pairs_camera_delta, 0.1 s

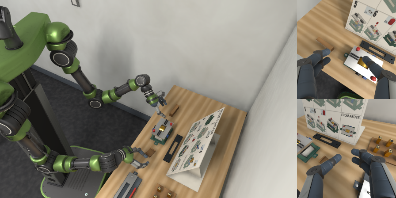R -17 332 1207, 81 36 46, 5 74 -67, 24, tips 0 -21 146, 12 20 147, -12 20 147. L 96 67 1396, 59 56 57, -5 74 -67, 79, tips 0 49 145, 12 -48 147, -12 -48 147. Base. Camera 1229, 1 -68 -74

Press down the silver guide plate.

R: position x=+0 y=+0 z=+0 grip=+1 thumb thumb_x=+0 thumb_y=+0 thumb_z=+0 index index_x=+0 index_y=+0 index_z=+0 middle middle_x=+0 middle_y=+0 middle_z=+0 | L: position x=-15 y=-22 z=+1 rotation rx=-0.7 ry=+9.0 rz=-6.3 grip=+1 thumb thumb_x=+0 thumb_y=+0 thumb_z=+0 index index_x=+0 index_y=+0 index_z=+0 middle middle_x=+0 middle_y=+0 middle_z=+0 | base forward=+0 left=+0 turn_left=+0.0
